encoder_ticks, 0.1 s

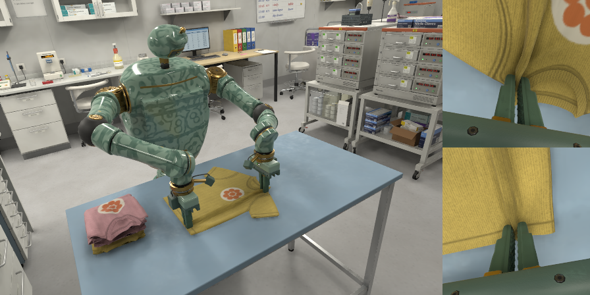R joints 104 26 -108 70 -109 87 108, 618 -187 15, 1 0 -100, 100 -1 1, 6. L joints 79 16 -61 68 102 -123 -3, 612 121 14, 0 0 -100, -100 0 0, 5. Torso joints 227. Base. Camera 1301 -434 606, -79 45 -43, 52 85 -7
3234,2346,815,2849,813,3038,3278,6,2942,2226,1353,2822,3214,644,2008,5,227,0,0,2048

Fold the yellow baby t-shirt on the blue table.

3232,2351,815,2857,811,3034,3283,5,2936,2232,1351,2834,3214,645,2012,5,226,0,0,2048
